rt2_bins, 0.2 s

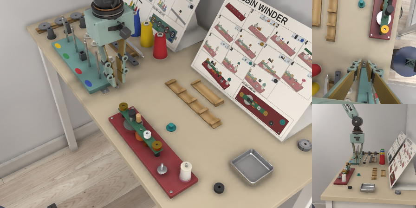R 722 -61 869, 0 -1 -100, -100 0 0, 21. Camera 358 -846 1602, 39 59 -71, 83 -56 -1

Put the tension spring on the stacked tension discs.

0 128 128 127 128 128 128 224
